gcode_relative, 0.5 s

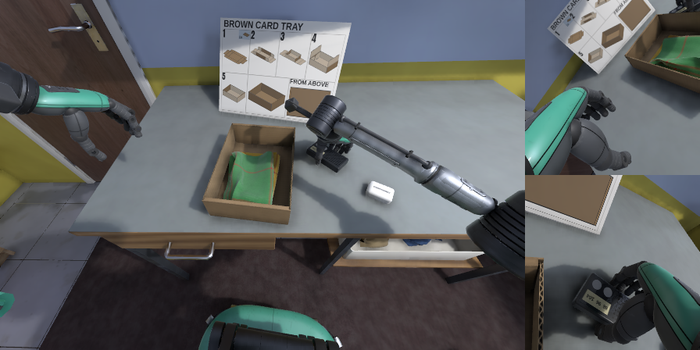R 603 -112 796, 1 1 -100, 79 -61 0, 62, tips 15 9 125, 21 86 126, 4 86 125, -13 87 121, -28 89 109. L 431 361 955, 0 0 -100, -93 38 0, 67, tips 15 -6 125, 21 -88 126, 4 -88 125, -13 -88 121, -27 -90 109. Base. Head 8 40. Camera 171 12 1221, 61 11 -79, 13 -99 -3

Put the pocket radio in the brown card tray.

T1 G91 G1 X0.0 Y0.0 Z0.0 A0.0 B0.0 C0.0 S37.1
T1 M100 (thumb) 1.0 17.3 -2.0
T1 M100 (index) -0.1 -10.1 -1.0
T1 M100 (middle) 0.1 -5.9 -0.9
T1 M100 (ring) 0.0 -4.8 0.0
T1 M100 (little) 0.1 -4.8 0.1
T2 G91 G1 X0.0 Y0.0 Z0.0 A0.0 B0.0 C0.0 S67.3
